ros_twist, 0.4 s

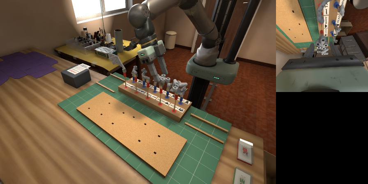R 663 -61 196, 1 47 -88, -100 6 2, 54. Base. Camera 1122 138 491, -66 -44 -61, -56 83 0

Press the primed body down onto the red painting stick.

twist: {linear: {x: 0.000, y: 0.008, z: -0.011}, angular: {x: 0.00, y: 0.00, z: 0.00}}
gripper: {position: 0.054}
cmd_vel: {linear: {x: 0.000, y: 0.000}, angular: {z: 0.000}}
